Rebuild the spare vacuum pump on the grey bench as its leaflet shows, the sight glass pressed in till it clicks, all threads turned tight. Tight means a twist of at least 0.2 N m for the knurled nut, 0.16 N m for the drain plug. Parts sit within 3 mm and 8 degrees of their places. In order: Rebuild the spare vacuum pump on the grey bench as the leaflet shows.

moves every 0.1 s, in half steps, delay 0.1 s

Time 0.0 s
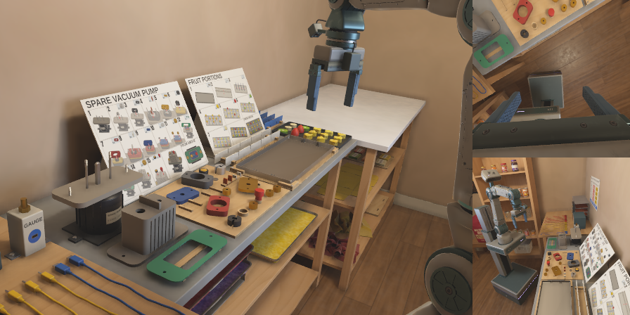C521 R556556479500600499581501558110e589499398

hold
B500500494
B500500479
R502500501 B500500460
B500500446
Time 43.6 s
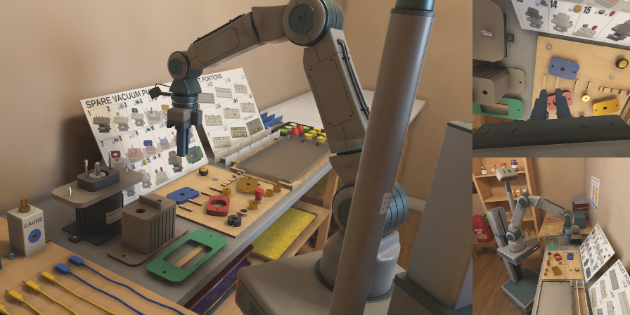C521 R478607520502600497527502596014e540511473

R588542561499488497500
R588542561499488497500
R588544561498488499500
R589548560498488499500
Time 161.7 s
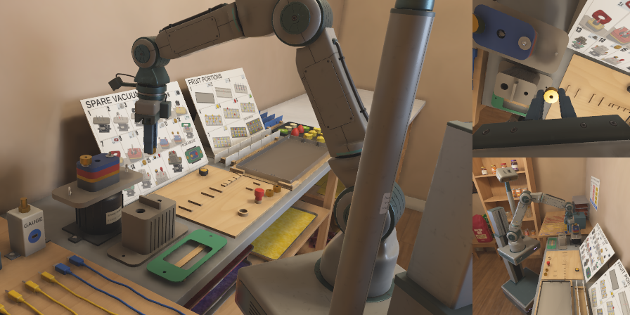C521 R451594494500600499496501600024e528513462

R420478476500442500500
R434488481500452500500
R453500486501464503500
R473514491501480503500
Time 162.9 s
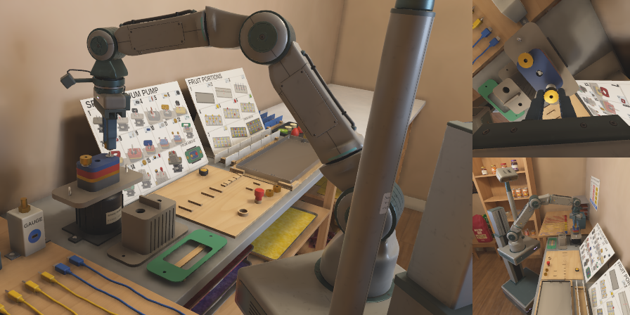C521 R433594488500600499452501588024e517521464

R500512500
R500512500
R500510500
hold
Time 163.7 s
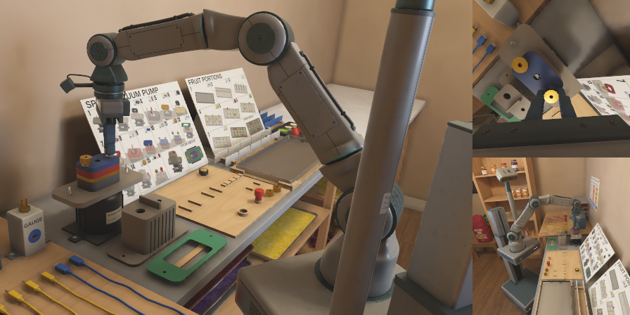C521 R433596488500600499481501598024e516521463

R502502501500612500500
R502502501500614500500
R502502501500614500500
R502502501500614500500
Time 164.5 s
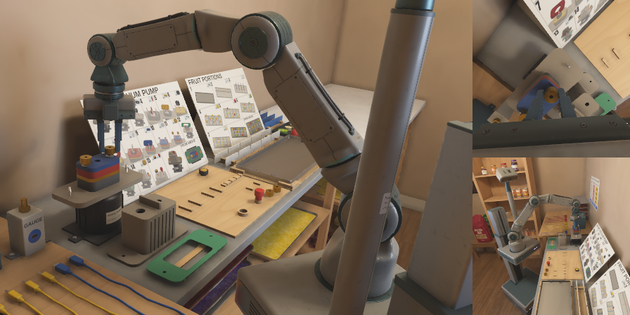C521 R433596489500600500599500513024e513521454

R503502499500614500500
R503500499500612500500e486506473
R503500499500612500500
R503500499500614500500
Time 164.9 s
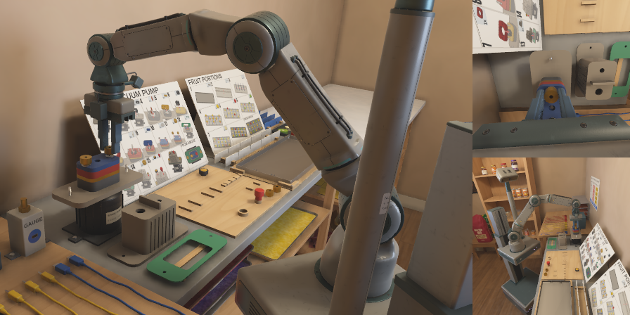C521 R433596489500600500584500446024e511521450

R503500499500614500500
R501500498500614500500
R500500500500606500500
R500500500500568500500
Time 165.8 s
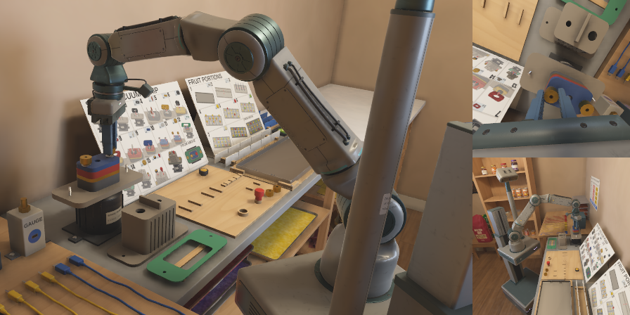C521 R433596488501600500497500400024e508523444

hold
R500500500
R500500500500476500500
R500500500500432500500
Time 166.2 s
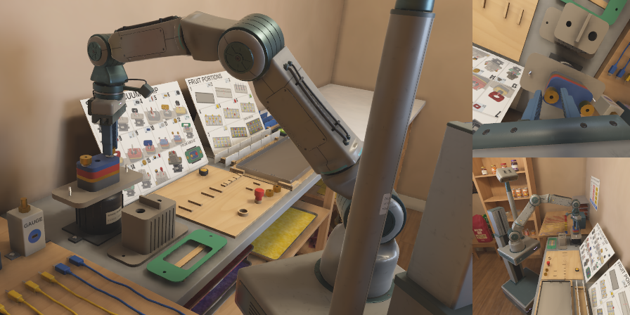C521 R433596489501600500499500400032e508523444

R500500500500398500500
R500498500500386500500
R500498500500386500500
R500500500500386500500
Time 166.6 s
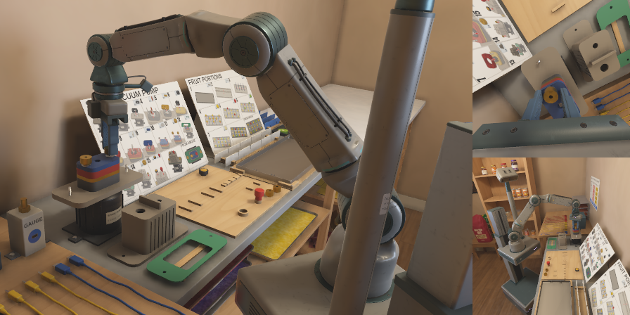C521 R433596488500600500572500430032e510522449

R500500500500386500500
R500500500500386500500
R502498501500386500500
R500500500500386500500
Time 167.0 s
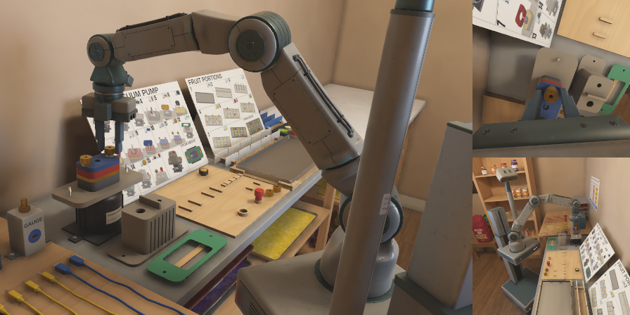C521 R433596488500600500600500505032e513521453

R500500500500386500500
R500500500500384500500
R500500500500384500500
R500500500500386500500
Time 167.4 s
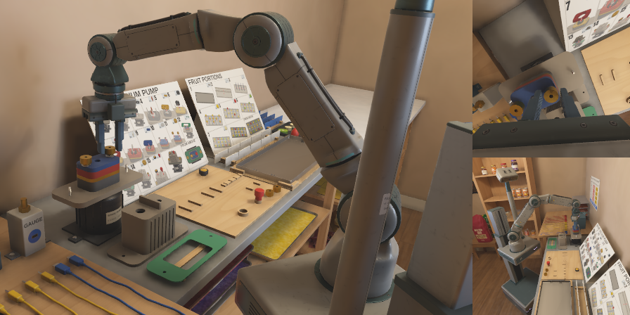C521 R433596488500600500564501577032e515521458

R500500500501386498500
R500500500501386498500
R500500500500386500500e503502517
R500500500500386500500
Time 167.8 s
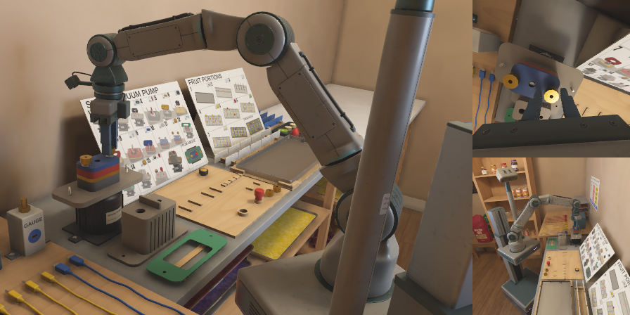C521 R433596488500600499487501599032e516521463

R502500501500386500500
R502500501500386500500
R502500501500386500500
R501500498500386500500
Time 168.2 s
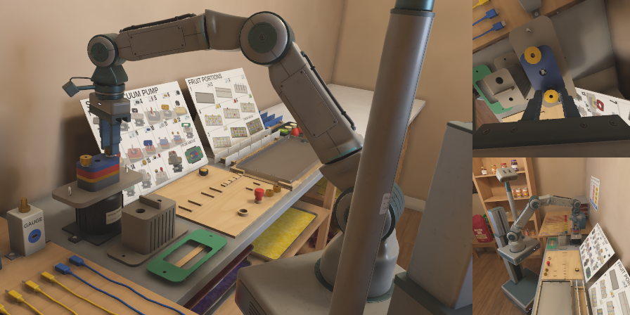C521 R433596488500600499419501558032e517522467

R500500500500386500500
R500500500500386500500
R500500500500386500500
R500498500500386500500
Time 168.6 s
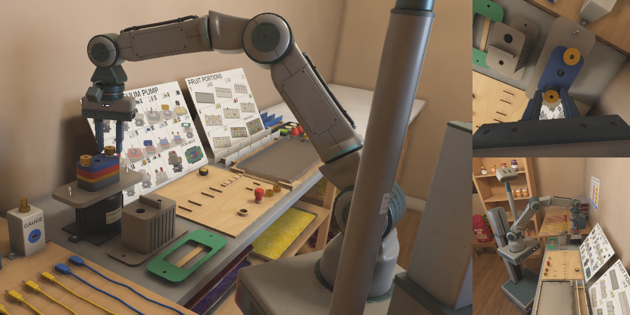C521 R433596488501600499400501490032e518523471

R500500500500386500500
R500500500500386500500
R502500501500410500500
R502500501500454500500
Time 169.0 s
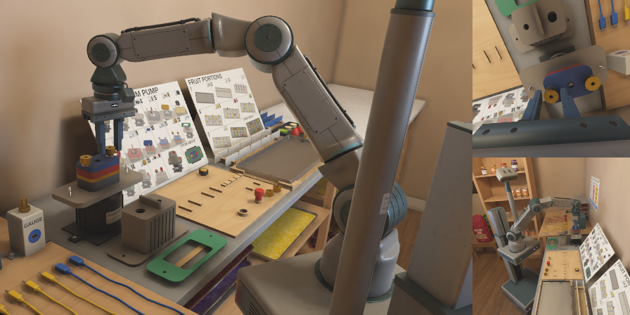C521 R433596488501600500443500418032e519525477

R501500498
hold
R500500500500500500500
hold
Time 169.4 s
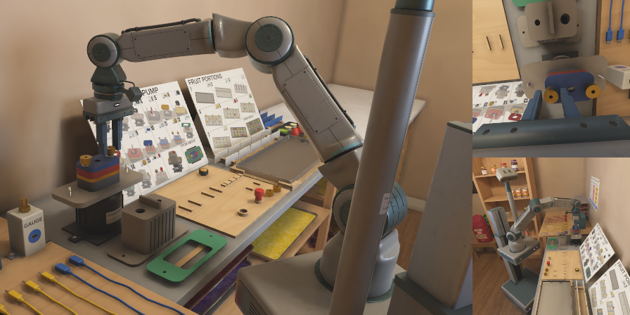C521 R433596488501600500448500414032e519525477

hold
R500500500500500500468
hold
hold
hold
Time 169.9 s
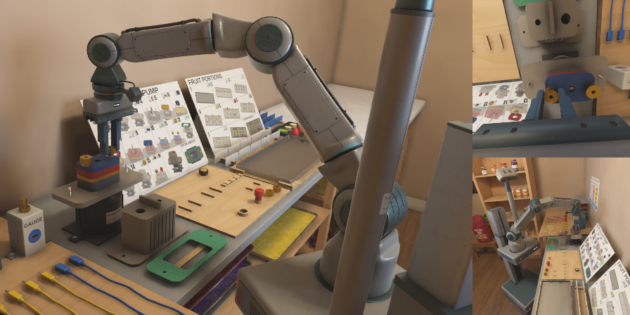C521 R433596488501600500448500414024e519525477

R500500500500526500500
R500500500500568500500
R500500500500600500500
R500500500500612500500
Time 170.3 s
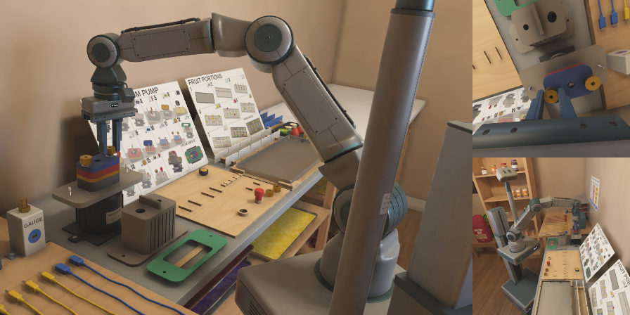C521 R433596488501600499418501442024e519524475

R500500500500614500500
R500500500500616500500
R500500500500616500500
R500500500500614500500
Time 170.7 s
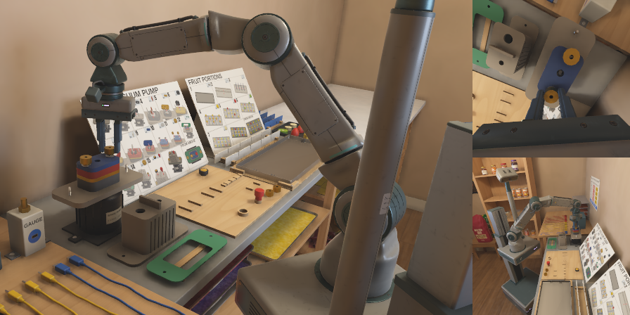C521 R433596488501600499402501521024e517523470

R500500500500614500500
R500500500500614500500
R502500501500614500500
R502500501500614500500
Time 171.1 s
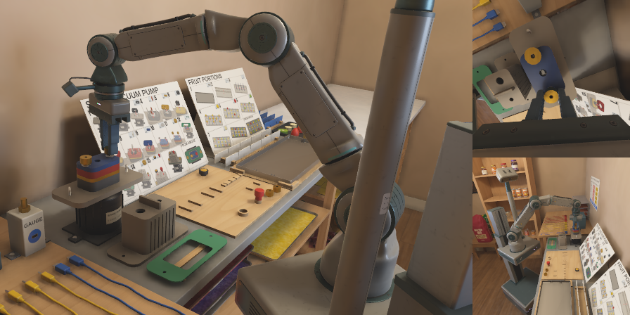C521 R433596488500600499449501586024e516522465

R502500501500614500500
R502500501500614500500
R502500501500614500500
R502500501500616500500
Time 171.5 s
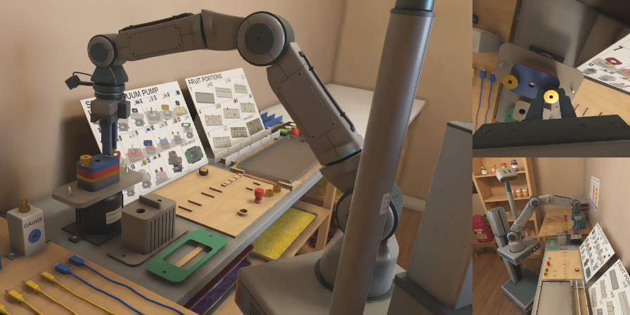C521 R433596488500600499518501598024e516521462

R502500501500616500500
R502500501500614500500
R502500501500614500500
R502500501500614500500e487502471
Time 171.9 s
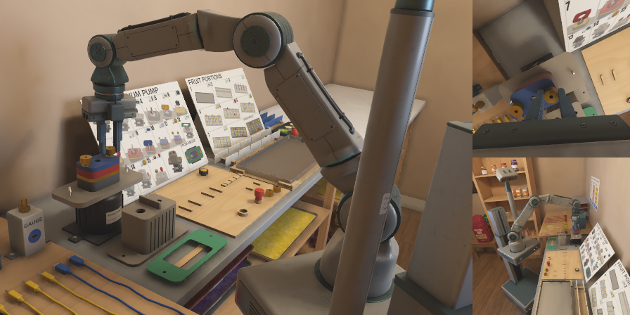C521 R433596489500600500590500545024e514521456

R502500501498614499500
R500500500498614499500
R500500500500614500500
R500500500500614500500
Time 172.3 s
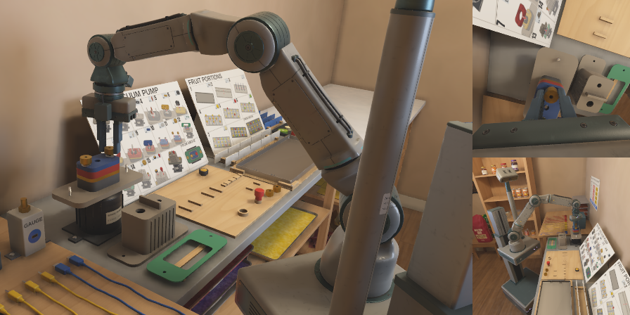C521 R433596489500600500594500465024e511522451

R500500500500616500500
R500500500500616500500
R500500500501614498500
R500500500501614498500
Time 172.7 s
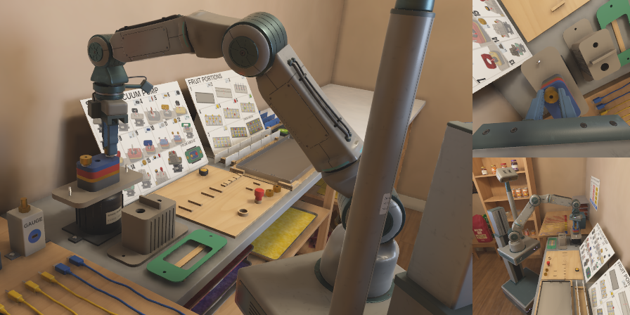C521 R433596489500600500537499407024e509523447

R500500500500590500500
R500500500500546500500
hold
hold
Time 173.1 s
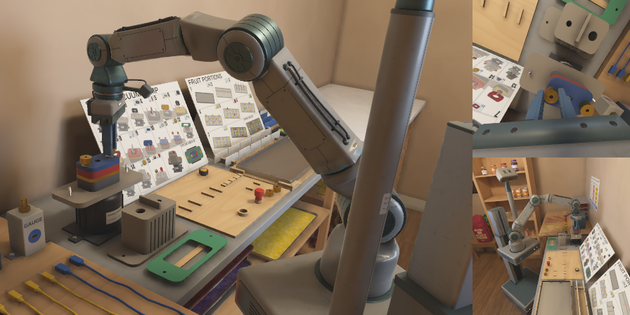C521 R433596488501600500498500400024e508523444

R500500500500500500510
R500500500500500500508
hold
R502500501
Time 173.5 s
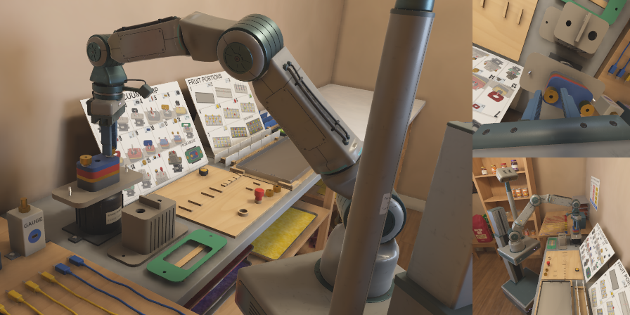C521 R433596488501600500498500400032e508523444

R502500501500492500500
R502500501500454500500
R500500500500412500500
R500498500500390500500
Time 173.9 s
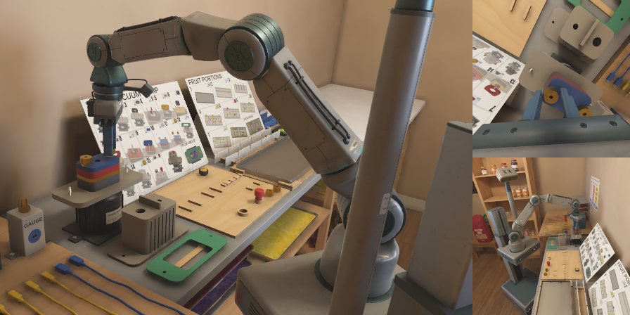C521 R433596489501600500519500402032e508523445

R500498500500386500500
R500498500499386502500
R500500500499386502500
R500500500500386500500
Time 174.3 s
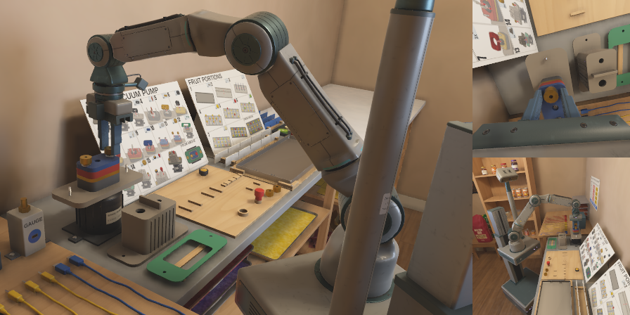C521 R433596488500600500590500455032e511521451

R500500500500386500500
R500500500500386500500
R502498501500386500500
R500498500500386500500
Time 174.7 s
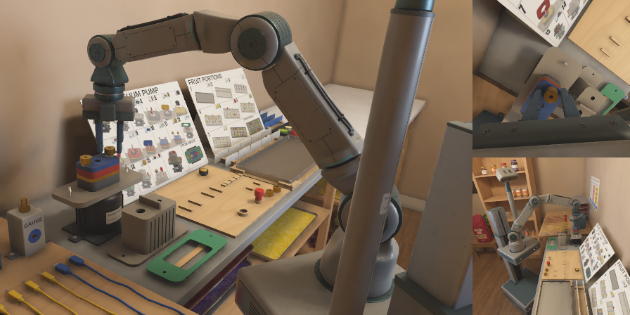C521 R433596488500600500594500535032e513521455

R500500500500386500500
R500502500500386500500
R500500500500386500500e505500516
R500500500500386500500
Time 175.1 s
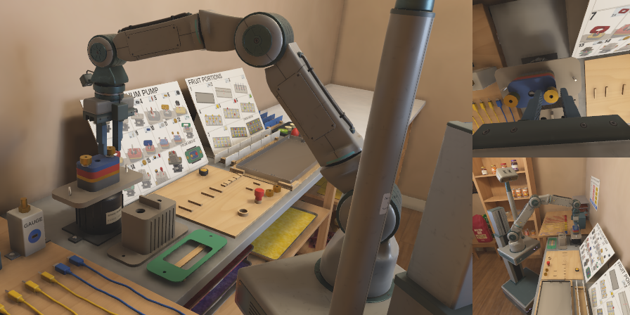C521 R433596488500600499538501592032e515521460

R500500500500384500500
R502500501500386500500
R502498501500386500500
R501498498500386500500
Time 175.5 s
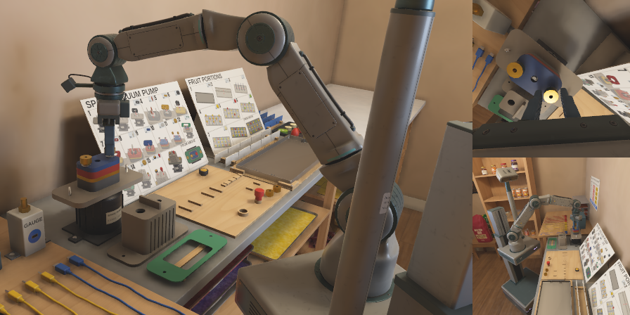C521 R433596488500600499458501591032e516521464

R500500500500386500500
R500500500500386500500
R500500500500386500500
R500500500500386500500
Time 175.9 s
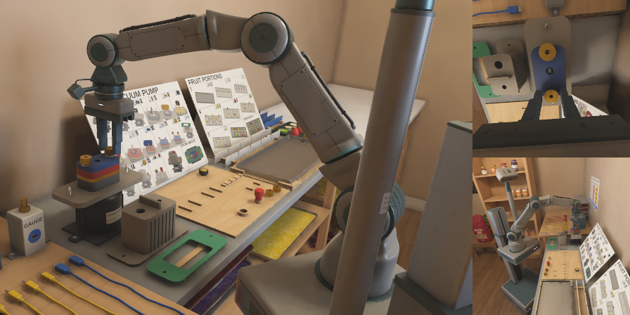C521 R433596488501600499405501531032e517523469

R502500501500386500500
R503500499500386500500
R501500498499386502500
R500502500499386502500
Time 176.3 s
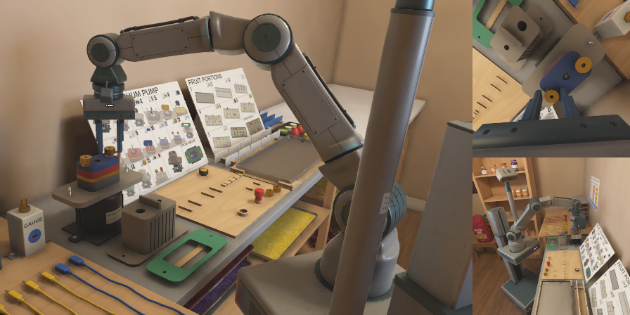C521 R433596488501600499408501461032e518524473

R499500502500392500500
R500500500500430500500
R500500500
R502500501500496500500
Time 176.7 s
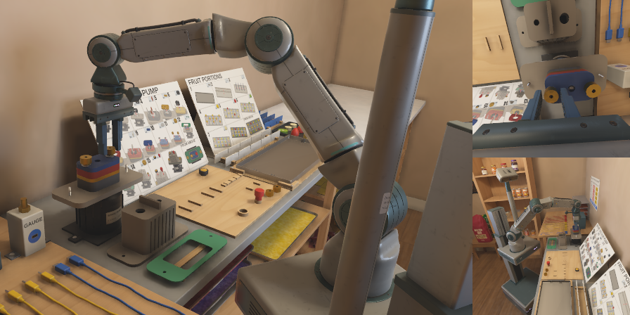C521 R433596488501600499448500415032e519525477

hold
hold
R501500498500502500468
hold
R500500500500500500500
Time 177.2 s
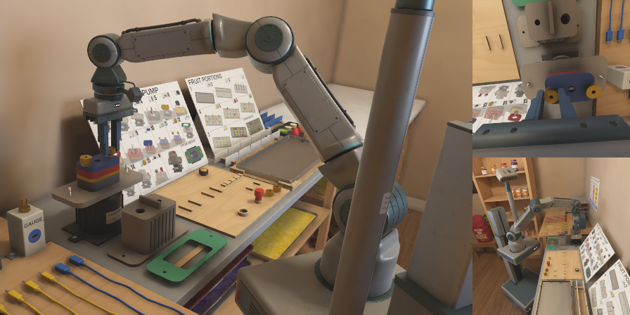C521 R433596488501600499448500415024e519525477

hold
R500500500500508500500
R500500500500546500500
R500500500500586500500
R500500500500608500500
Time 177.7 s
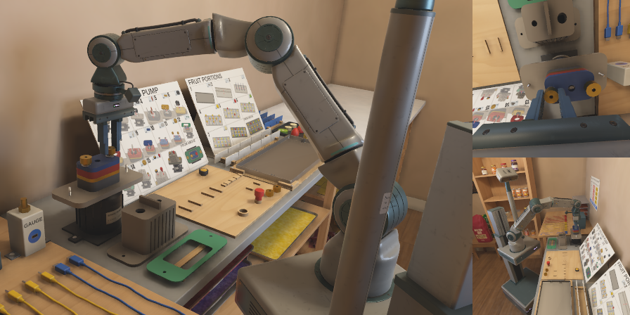C521 R433596488501600499437500422024e519525477

R500500500500614500500
R500500500500616500500
R500500500500614500500
R500500500500614500500
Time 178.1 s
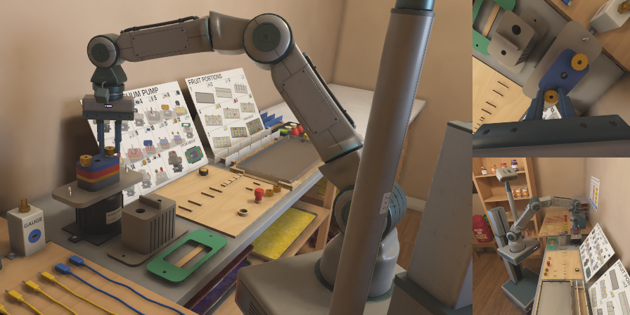C521 R433596488501600499400501501024e518523470

R502500501500614500500
R502500501500614500500
R502500501500614500500
R502500501500616500500
